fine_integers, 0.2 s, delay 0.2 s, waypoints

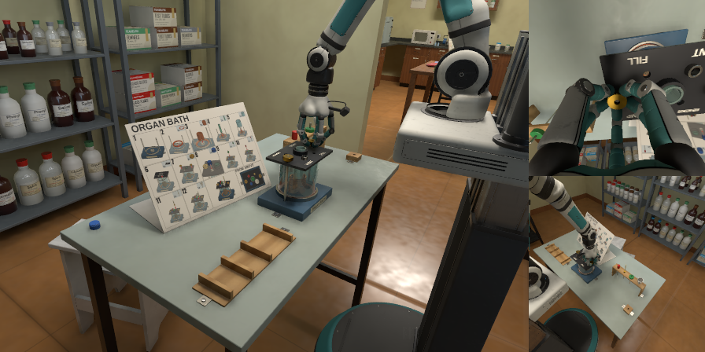R 424 -26 180, 0 -1 -100, 94 35 0, 24, tips 0 -20 145, 19 -6 146, 13 16 145, -11 16 145, -18 -6 145. Base. Camera 119 1001 552, 37 -82 -43, -90 -43 5
42359,-2637,17962,17920,25785,-82,2433,0,-2002,14548,1872,-583,14582,1272,1619,14543,-1144,1626,14544,-1822,-628,14502,0,0,0

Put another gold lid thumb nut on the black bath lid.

42440,-2739,18019,27104,15752,-38,907,0,-1004,14046,622,-193,13882,677,517,13923,-597,420,13866,-866,-390,14009,-33,-19,-5
